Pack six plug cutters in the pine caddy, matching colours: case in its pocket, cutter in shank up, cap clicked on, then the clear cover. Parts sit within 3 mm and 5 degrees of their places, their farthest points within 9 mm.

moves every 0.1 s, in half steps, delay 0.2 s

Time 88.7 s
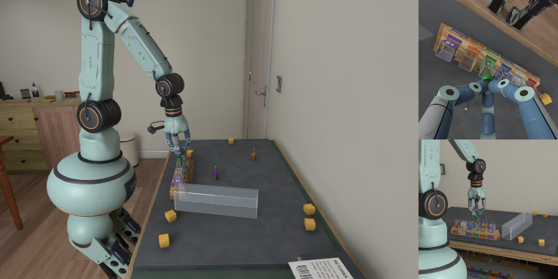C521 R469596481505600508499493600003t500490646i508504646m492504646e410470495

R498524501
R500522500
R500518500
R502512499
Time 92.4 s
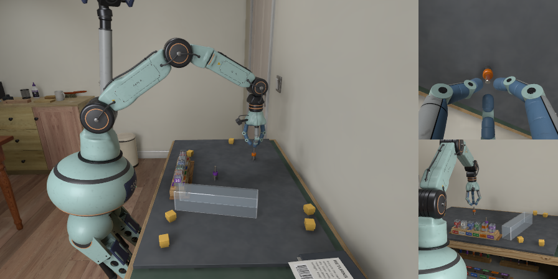C521 R547606528500600500499500600019t500483646i515509646m485509646e470508510

R499520498
R499524498
R500520500t500504500i496498500m504498500
R500516500
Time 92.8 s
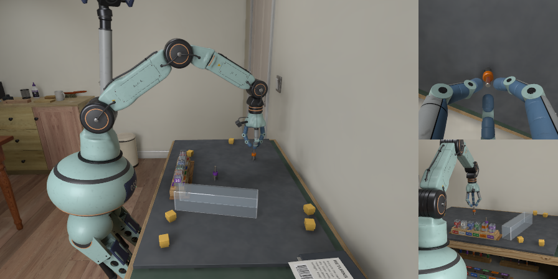C521 R547609527500600500499500600019t500483646i515509646m485509646e470508510

R500510500i496498500m504498500
Rt500504500i496498500m504498500
R500502500i496498500m504498500
Rt500504501i496497500m504498500
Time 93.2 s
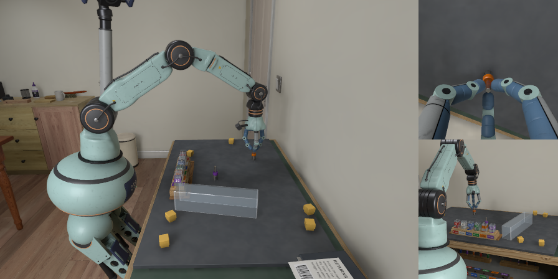C521 R547612527500600500499500600011t500487646i511507646m488507646e471510510

R497496499t500504501i496497500m504497500
R495474498t500502499i497498498m504498498
R488450492t500505496i491495494m509495494
R467434476t500509493i487493490m514492490
